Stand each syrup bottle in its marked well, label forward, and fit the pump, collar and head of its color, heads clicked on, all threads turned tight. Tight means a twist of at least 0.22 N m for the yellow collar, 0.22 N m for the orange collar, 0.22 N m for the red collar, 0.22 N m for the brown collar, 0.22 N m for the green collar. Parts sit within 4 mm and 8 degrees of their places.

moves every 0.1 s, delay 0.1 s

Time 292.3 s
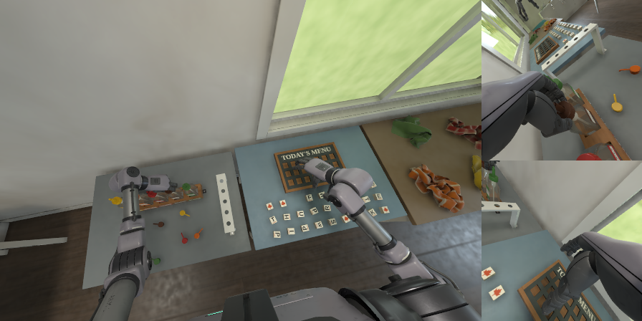C568 R571675302500600500440500580096t515488623i526605624m505606625r484606622l460602603e621627209 L407709293499600501400499502030t515476624i522431626m505432624r488457556l472460551e420640229

L501500500498561500500
L501500500498559500500
L501500500499554500500
L501500500499546501500
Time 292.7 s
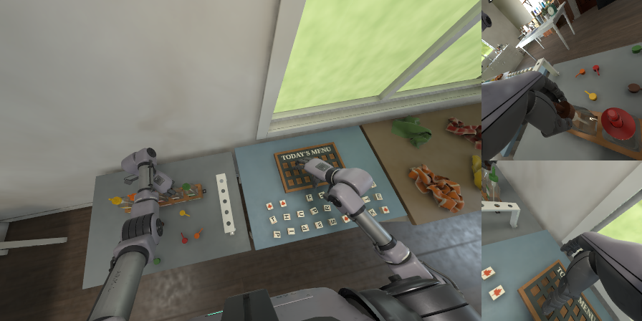C568 R571674302500600500440500580096t515488623i526605624m505606625r484606622l460602603e621627209 L407709293500600501433499575030t515476624i522431626m505432624r488457556l472460551e429632250

L501500500499529501500
hold
hold
hold
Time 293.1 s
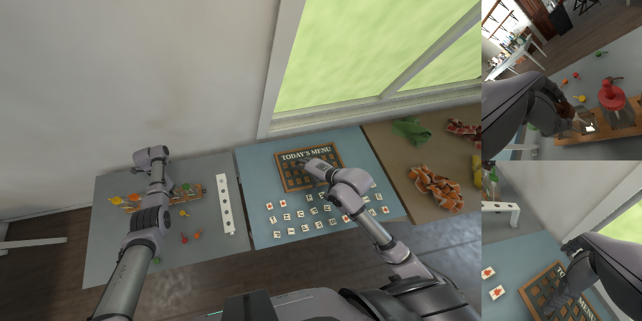C568 R571674302500600500440500580096t515488623i526605624m505606625r484606622l460602603e621627209 L407709293500600500454499589030t515476624i522431626m505432625r488457556l472460551e433630253

Lt502481495i499512497m500508498
L500500500500498500500t501493499i500504499m500503499
L500500500500494500500t500501500i500499500m500499500
L500500499500486500500
L500500499500469500500i500499500m500499500
